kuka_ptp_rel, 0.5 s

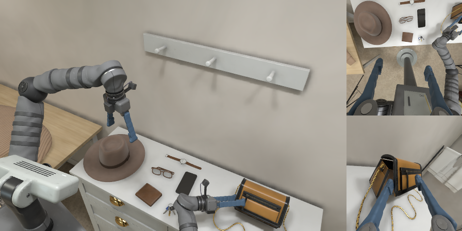R joints 39 23 -54 92 -3 -108 73, 697 -273 148, 78 -61 -14, -38 -64 66, 65. L joints 140 33 -102 94 -94 129 -165, 425 143 506, 0 0 -100, 0 -100 0, 124. Camera -10 -525 1201, 58 52 -63, 67 -74 0

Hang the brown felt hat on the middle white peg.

R: PTP_REL {A1 -3.70, A2 -5.22, A3 2.41, A4 11.27, A5 0.20, A6 -12.27, A7 -3.40}
R: GRIP(82.1)
